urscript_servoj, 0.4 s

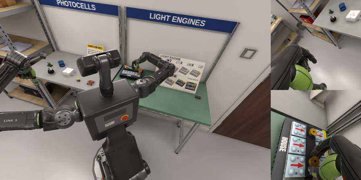R joints 79 75 -85 81 101 -50 -21, 521 -462 81, -1 0 -100, 93 37 -1, 19, tips 15 30 124, 24 64 125, 6 65 125, -10 40 62, -21 40 55. L joints 144 74 -105 123 89 -98 63, 380 331 334, -1 0 -100, -95 -32 1, 36, tips 15 -12 124, 15 -82 125, 6 -43 74, -10 -40 66, -22 -39 59. Torso joints 426. Base. Camera -421 118 870, 60 -38 -70, -49 -87 5
servoj([1.3859, 1.3165, -1.4854, 1.4136, 1.7575, -0.8640, -0.3728]) # right
rq_move(203) # right
set_thumb([0.015, 0.030, 0.124]) # right
set_index([0.024, 0.064, 0.125]) # right
set_middle([0.006, 0.065, 0.125]) # right
set_ring([-0.010, 0.040, 0.062]) # right
set_little([-0.021, 0.040, 0.055]) # right
servoj([2.5162, 1.2936, -1.8274, 2.1489, 1.5514, -1.7150, 1.0982]) # left
rq_move(160) # left
set_thumb([0.015, -0.012, 0.124]) # left
set_index([0.015, -0.082, 0.125]) # left
set_middle([0.006, -0.043, 0.074]) # left
set_ring([-0.010, -0.040, 0.066]) # left
set_little([-0.022, -0.039, 0.059]) # left
set_torso([0.426])
set_base([0.000, 0.000, 0.0000])

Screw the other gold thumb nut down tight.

servoj([1.4669, 1.3405, -1.5979, 1.6529, 1.1371, -0.9109, 0.6919]) # right
rq_move(244) # right
set_thumb([0.016, 0.042, 0.120]) # right
set_index([0.023, 0.058, 0.123]) # right
set_middle([0.006, 0.057, 0.122]) # right
set_ring([-0.010, 0.040, 0.058]) # right
set_little([-0.021, 0.040, 0.053]) # right
servoj([2.5160, 1.2951, -1.8277, 2.1516, 1.5505, -1.7148, 1.0992]) # left
rq_move(159) # left
set_index([0.015, -0.081, 0.125]) # left
set_middle([0.006, -0.044, 0.074]) # left
set_little([-0.021, -0.039, 0.060]) # left
set_base([0.000, 0.000, -0.0005])
